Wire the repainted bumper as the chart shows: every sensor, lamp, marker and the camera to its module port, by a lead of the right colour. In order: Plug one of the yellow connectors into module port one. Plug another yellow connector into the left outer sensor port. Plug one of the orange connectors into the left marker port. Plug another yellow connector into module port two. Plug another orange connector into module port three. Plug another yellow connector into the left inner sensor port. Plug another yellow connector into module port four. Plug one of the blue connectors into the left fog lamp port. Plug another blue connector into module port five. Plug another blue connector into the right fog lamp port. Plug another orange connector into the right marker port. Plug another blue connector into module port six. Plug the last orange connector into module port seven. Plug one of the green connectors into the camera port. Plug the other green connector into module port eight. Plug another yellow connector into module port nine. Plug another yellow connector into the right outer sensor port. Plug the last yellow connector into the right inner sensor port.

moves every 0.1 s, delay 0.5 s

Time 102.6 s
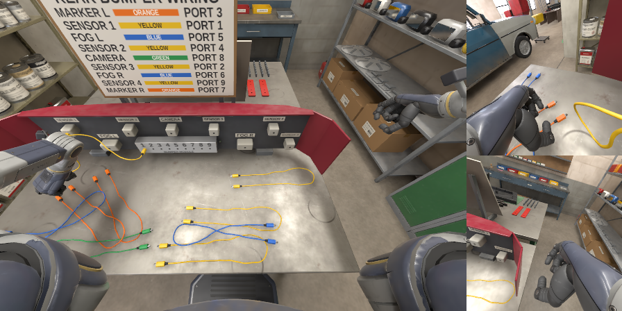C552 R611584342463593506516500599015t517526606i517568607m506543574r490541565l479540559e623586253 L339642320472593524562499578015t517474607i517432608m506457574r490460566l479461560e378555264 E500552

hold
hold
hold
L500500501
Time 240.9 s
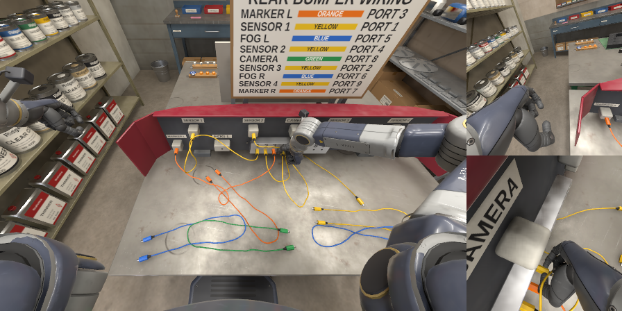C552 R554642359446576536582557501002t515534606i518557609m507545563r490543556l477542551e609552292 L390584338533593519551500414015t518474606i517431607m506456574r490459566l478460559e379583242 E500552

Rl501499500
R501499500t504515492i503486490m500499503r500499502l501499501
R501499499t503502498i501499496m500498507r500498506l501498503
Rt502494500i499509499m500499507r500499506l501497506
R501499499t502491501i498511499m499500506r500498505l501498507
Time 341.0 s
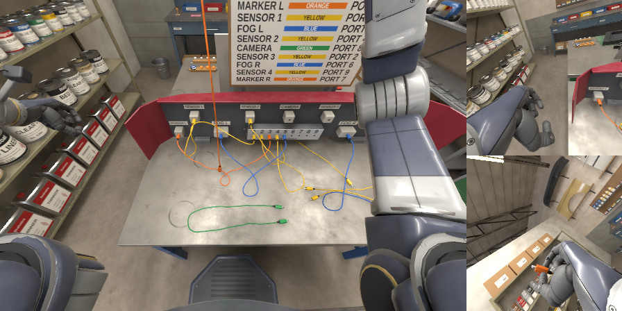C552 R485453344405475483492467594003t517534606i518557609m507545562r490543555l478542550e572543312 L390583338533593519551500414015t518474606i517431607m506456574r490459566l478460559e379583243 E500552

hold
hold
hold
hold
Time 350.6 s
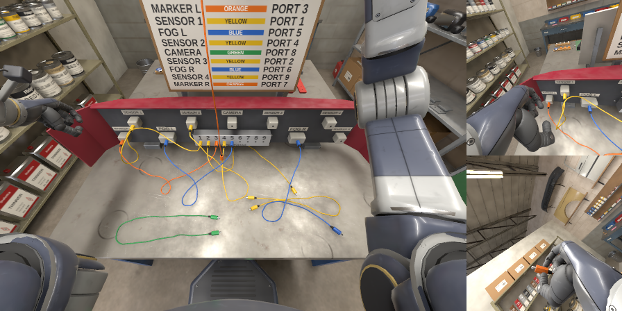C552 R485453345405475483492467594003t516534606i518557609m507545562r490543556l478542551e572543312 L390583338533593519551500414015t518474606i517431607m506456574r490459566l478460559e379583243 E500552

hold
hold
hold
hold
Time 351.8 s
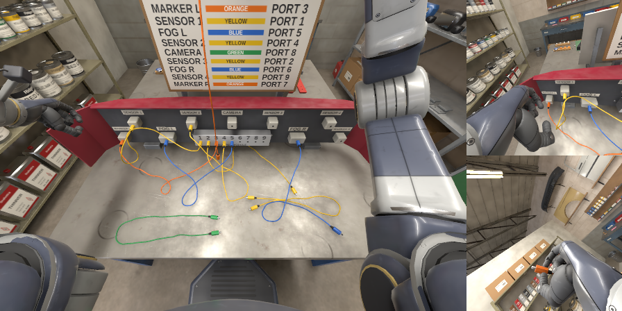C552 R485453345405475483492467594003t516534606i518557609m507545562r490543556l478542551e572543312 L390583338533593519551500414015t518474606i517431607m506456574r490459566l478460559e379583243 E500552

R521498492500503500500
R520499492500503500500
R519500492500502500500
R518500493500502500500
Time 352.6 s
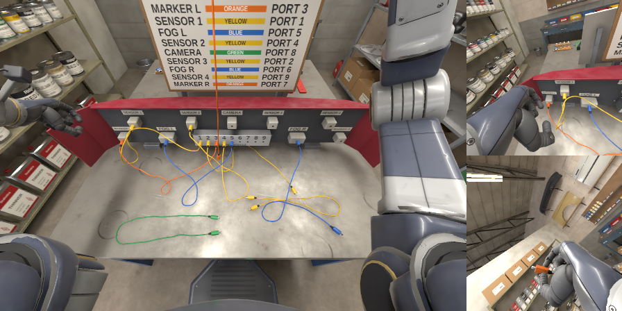C552 R493453342404475488496468595003t516534606i518557609m507545562r490543556l478542551e578543310 L390583338533593519551500414015t518474606i517431607m506456574r490459566l478460559e379583243 E500552

R519501493500502500500
R519504493500502500500
R519516492500502500500e515518495
R519530493500503500500e516529495
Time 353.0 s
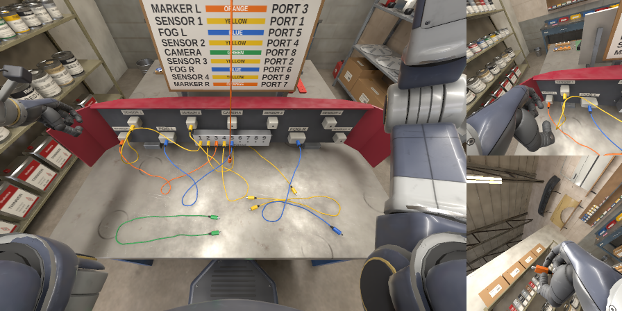C552 R501453340403475491499468595003t516534606i518557609m507545562r490543556l478542551e584544307 L390583338533593519551500414015t518474606i517431607m506456574r490459566l478460559e379583243 E500552

R519537493500503500500t501510495i503487493
R519535493500502500500t501512494i503486491
R518523497500503499500t501514492i503484489
R519512501500504499500t502516491i504482488
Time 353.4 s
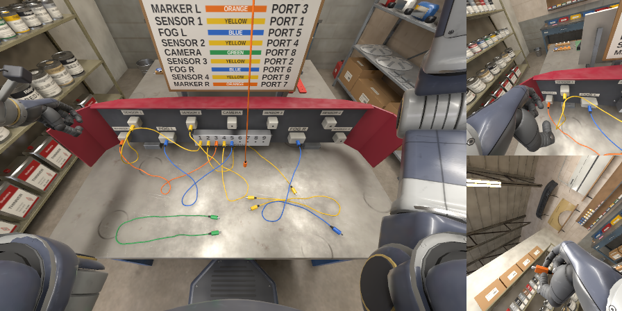C552 R509455337403475495503468595003t516534606i518557609m507545562r490543556l478542551e591545305 L390583338533593519551500414015t518474606i517431607m506456574r490459566l478460559e379583243 E500552

R528510506499507498500i503483489
R540514510499511498500t502511495i502488493m500500499r500500499
R550518511499513497500t502509496i502489494
R555521511497514496500e521519476
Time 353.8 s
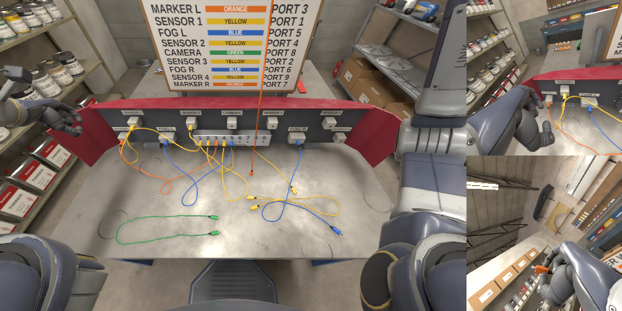C552 R517470335403475499507469595003t516534606i518557608m507545562r490543556l478542551e598559301 L390583338533593519551500414015t518474606i517431607m506456574r490459566l478460559e379583243 E500552

R553525508495514493500t501509495m500500501e521514473
R548531503492513490500t502511494i499488493e521510471
R542537497488512487500t503514493i498487492
R539541493485511484500t504515491i498485490
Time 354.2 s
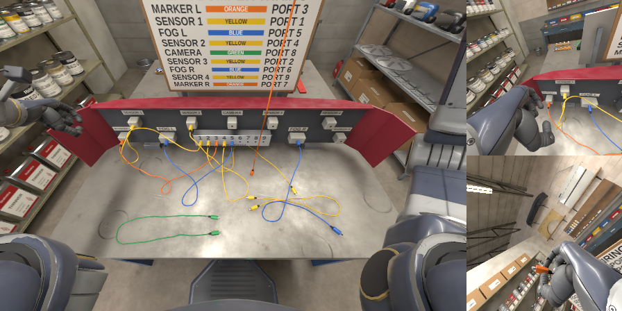C552 R531476340403478512519469593003t516534606i518557608m507545562r490543556l478542551e606565295 L390583338533593519551500414015t518474606i517431607m506456574r490459566l478460559e379583243 E500552

R537543491483511482500t504517490i500483488
R534541491484510483500t505519488i504481486
R521526494490506489500t505520488i504480486
hold
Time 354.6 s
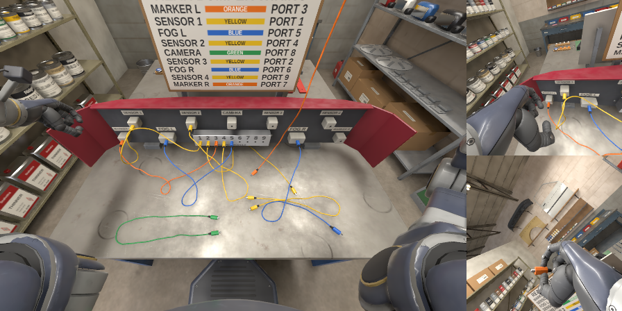C552 R553489344406492534535475590002t515534606i523556608m507545563r490543555l478542550e615571283 L390583338533593519551500414015t518474606i517431607m506456574r490459566l478460559e379583243 E500552

Rt504518489i504482488
R499499500t502514492i503485491m500500499
Rt502510495i502489494
Rt502509495i502490494
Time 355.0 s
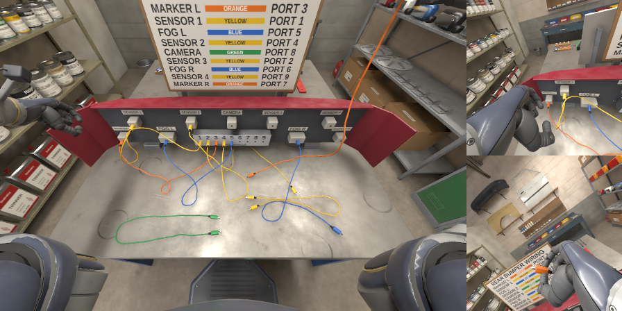C552 R567506342413520545543486589002t515534606i519557608m507545563r490543555l478542550e623570268 L390583338532593519551500414015t518474606i517431607m506456574r490459566l478460559e378583243 E500552

Ri502489494
R500499499
hold
hold
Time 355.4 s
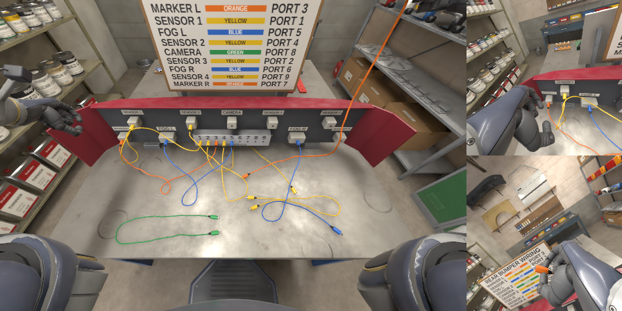C552 R568508341415525546544487589002t516534606i519557608m507545562r490543555l478542550e624570266 L390583338533593519551500414015t518474606i517431607m506456574r490459566l478460559e379583243 E500552

hold
R500499498
hold
R508510497496503496500
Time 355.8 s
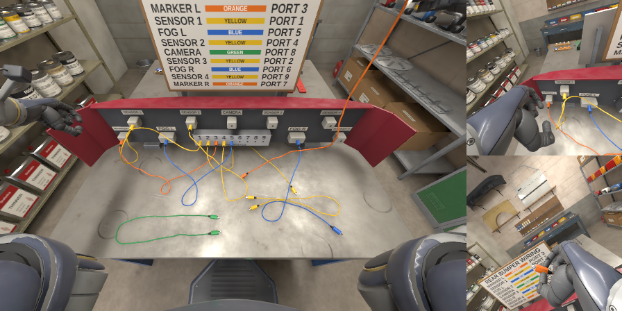C552 R568508341415525546544487589003t517534606i518557609m507545562r490543555l478542550e624570266 L390583338532593519551500414015t518474606i517431607m506456574r490459566l478460559e378583243 E500552

R523529494490507490500
R534542491486510487500
R537546491486512488500t501510495i503488493m500500501
R536547491487512488500t501512494i503486492e504509474
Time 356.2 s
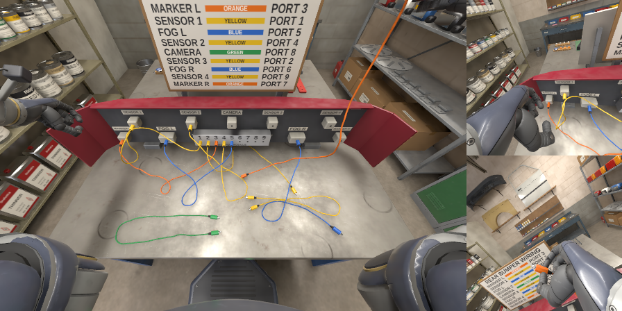C552 R568508341415525546544487589003t517534606i518557609m507545562r490543555l478542550e624570266 L390583338532593519551500414015t518474606i517431607m506456574r490459566l478460559e378583243 E500552

R535548492487512489500t501514492i500484490e502510476
R535548493487512490500t503516491i498484489e501511477
R535547492487512491500t504518490i502481487
R535547492486513493500t504520488i503480485
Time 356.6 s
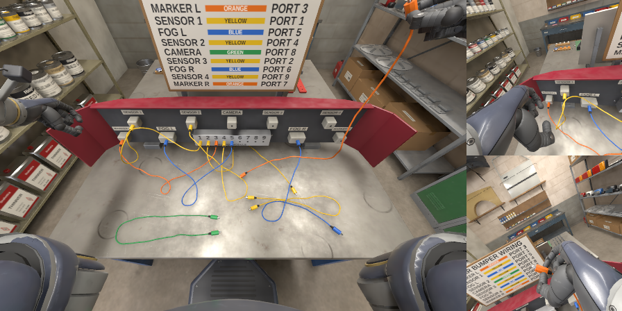C552 R579522339425543550553493585003t517534606i519557609m507545562r490543555l478542550e627570259 L390583338533593519551500414015t518474606i517431607m506456574r490459566l478460559e378583243 E500552

R536548494486514495500i504480486
R536548495485514497500
R535548496484515499500t505520488
R533549497484516501500e499503496
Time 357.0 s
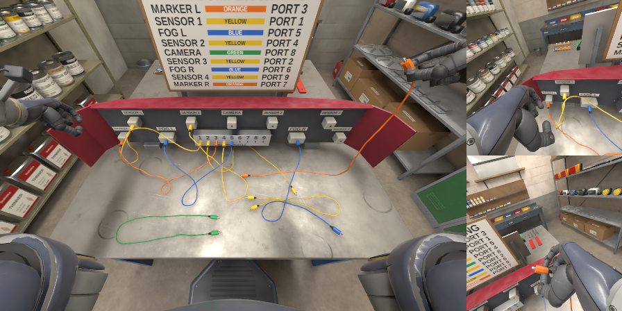C552 R595545337443564552567499574002t515534606i519557608m507545563r490543555l478542550e628575248 L390583338532593519551500414015t518474606i517431607m506456574r490459566l478460559e378583243 E500552

R530549498485516502500e498506502
R524550501486515503500e497510507
R515551506489515505500e496512509
R508552510491514506500e495514511
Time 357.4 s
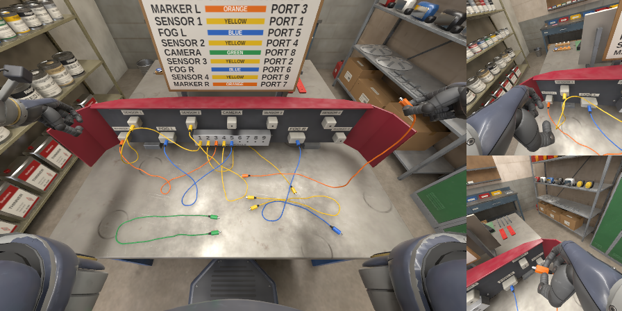C552 R612566334457578546581510558002t515534606i518557608m507545563r490543555l478542550e627578240 L390583338532593519551500414015t518474606i517431607m506456574r490459566l478460559e378583243 E500552

R502553512493514508500e493518514
R499553513494514509500
R499553513494514509500
R500552513494514508500
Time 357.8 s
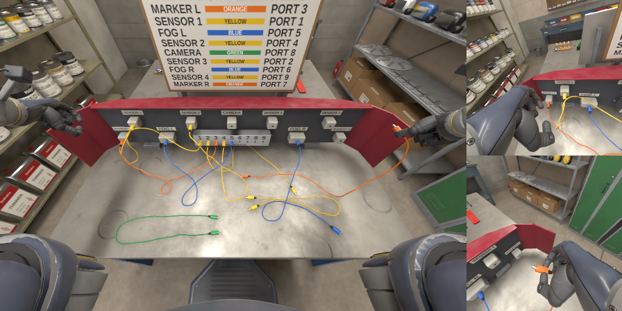C552 R624589334463585538591524534002t516534606i518557608m507545563r490543555l478542550e626581239 L390583338532593519551500414015t518474606i517431607m506456574r490459566l478460559e378583243 E500552

R500550513494513508500
R500542515495510506500
R499533518497507504500e491509521
R499524519499504502500
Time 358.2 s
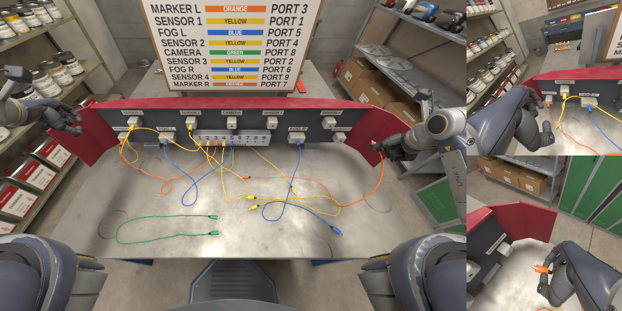C552 R625613340460584537591539512002t516534606i518557608m507545563r490543555l478542550e623589244 L390583338532593519551500414015t518474606i517431607m506456574r490459566l478460559e378583243 E500552

R500516519500502501500
R500509515500501500500
R500504510
R500502505t503518490i504481488
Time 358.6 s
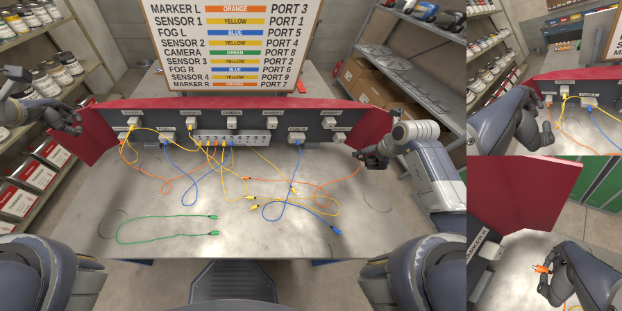C552 R624633347457583537587549493002t516534606i518557608m507545563r490543555l478542550e619594252 L390583338532593519551500414015t518474606i517431607m506456574r490459566l478460559e378583243 E500552

Rt503514493i503485491m500500499
Rt502509496i502489494
hold
hold
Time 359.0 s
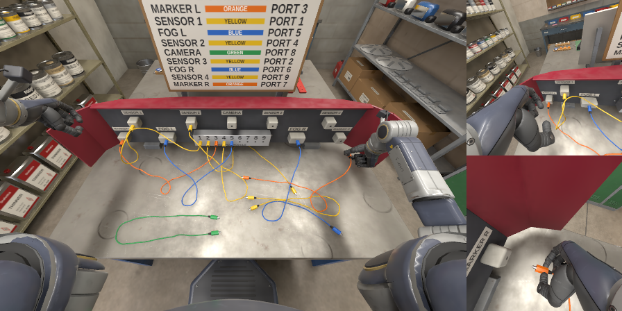C552 R624640354457582537586550490002t516534606i518557608m507545563r490543555l478542550e617596260 L390583338532593519551500414015t518474606i517431607m506456574r490459566l478460559e378583243 E500552

hold
hold
R500499500
hold
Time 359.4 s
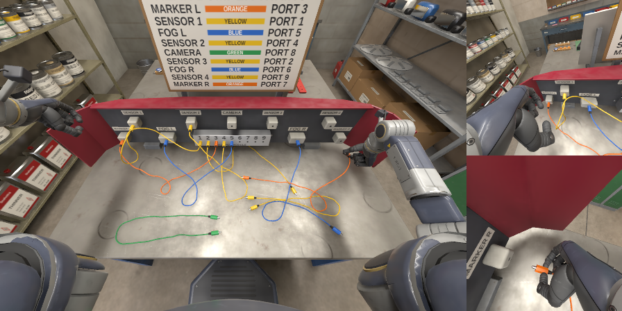C552 R624640356457582537586550490003t516534606i518557609m507545562r490543555l478542550e617595261 L390583338532593519551500414015t518474606i517431607m506456574r490459566l478460559e378583243 E500552

hold
R500500499
hold
R500500500
R500500506
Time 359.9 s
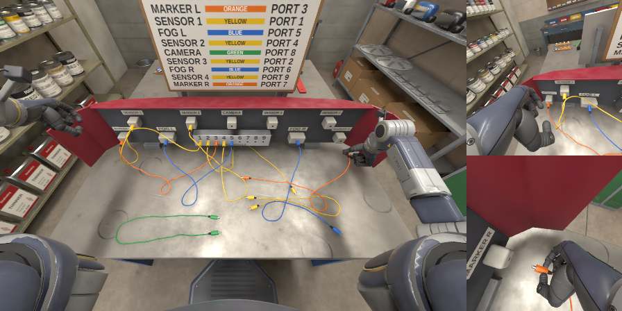C552 R624640356457582537586550490003t517534607i518557609m507545562r490543555l478542550e617595261 L390583338532593519551500414015t518474606i517431607m506456574r490459566l478460559e378583243 E500552

R500499514
R500499519
R500500520
R500500517
R500499512
R500499509
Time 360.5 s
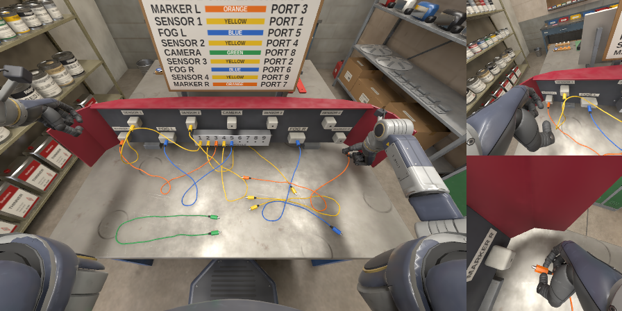C552 R624640358457582537586550490003t517534607i518557609m507545562r490543555l478542550e616595262 L390583338532593519551500414015t518474606i517431607m506456574r490459566l478460559e378583243 E500552

R500499507501499500500
R500498506
R499497507
R498498508t503512494i503487492m500500501
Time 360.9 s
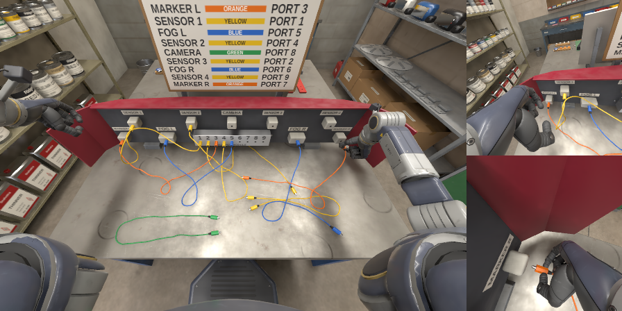C552 R624641366457582537586550490003t517534607i518557609m507545562r490543555l478542550e615592270 L390583338532593519551500414015t518474606i517431607m506456574r490459566l478460559e378583243 E500552

R497498510t503514493i503485491
R497498511t504515491i504483489
R497497511t505517491i504482488
R497499508t506518490i505480486
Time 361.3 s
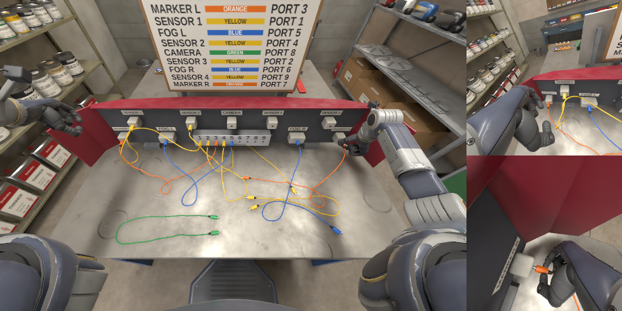C552 R624641369456582537586550490003t516534606i518557609m507545562r490543555l478542550e614590274 L390583338532593519551500414015t518474606i517431607m506456574r490459566l478460559e378583243 E500552

Rt506519490
R498498507
R498497507
R499498503
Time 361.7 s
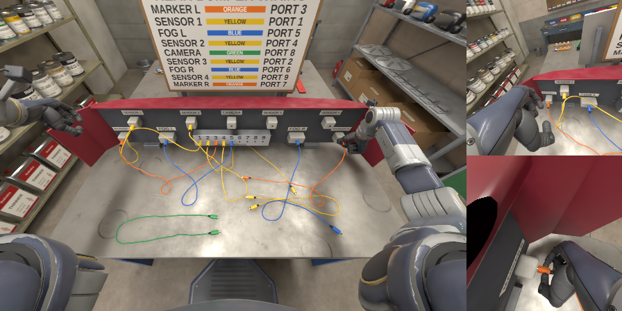C552 R624640372456582537586550490002t514535605i518557608m507545563r490543555l478542550e613589277 L390583338532593519551500414015t518474606i517431607m506456574r490459566l478460559e378583243 E500552

R500499499
R500499497
R500499497
R500499499
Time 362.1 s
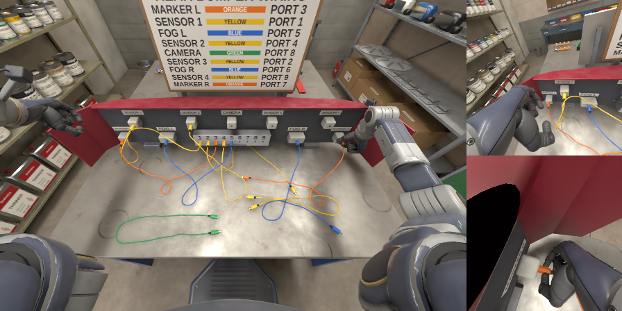C552 R624641373457582537586550490002t514535605i518557608m507545563r490543555l478542550e612589279 L390583338532593519551500414015t518474606i517431607m506456574r490459566l478460559e378583244 E500552

R500499501t504519488
R500499502t504518490i504481488
Rt504519489i504480486
R500499501i505480486
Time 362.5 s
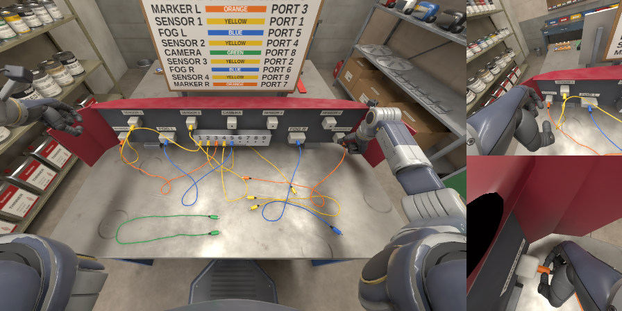C552 R624640371457582537586550490002t515535606i518557608m507545563r490543555l478542550e613589276 L390583338532593519551500414015t518474606i517431607m506456574r490459566l478460559e378583243 E500552

hold
Rt503515492i503484490
R500499499t501505498i501494497
R500499498t500499500i501500500
